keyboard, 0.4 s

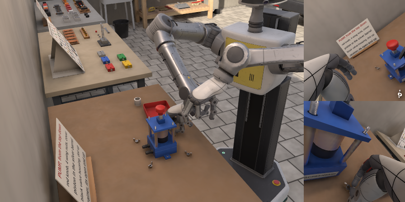R 62 771 1047, 0 100 0, -91 0 42, 0, tips 18 39 121, 20 60 123, 7 49 68, -11 47 60. L 133 556 823, 0 100 0, 93 0 36, 67, tips 12 -11 134, 26 -96 135, 7 -92 135, -11 -43 71. Camera 785, -2 51 86, 100 5 0

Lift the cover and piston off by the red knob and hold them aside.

R> d2 r51 w19 q3 z24 thumb -2 -15 1 index -3 15 1 middle -1 -1 9 ring 0 -3 10 L> a64 r11 w65 x8 thumb -1 3 0 index -1 4 1
